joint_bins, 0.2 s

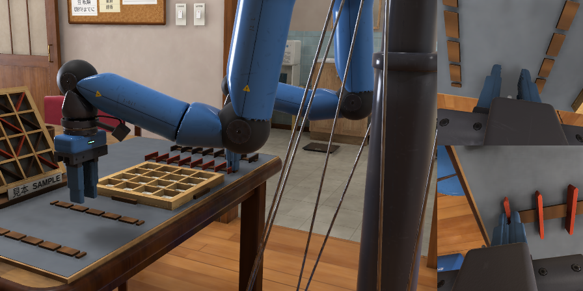R joints -5 -14 114 0 -100 -85, 344 -192 749, 0 1 -100, 100 0 0, 4. L joints 17 0 109 0 -110 -17, 417 318 802, 0 0 -100, 1 -100 0, 26. Torso joints 652. Base. Camera -249 1004 1120, 46 -86 -23, -88 -47 1

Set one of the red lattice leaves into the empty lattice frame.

127 129 139 128 116 128 0 128 128 128 128 128 128 71 128 128 128 128
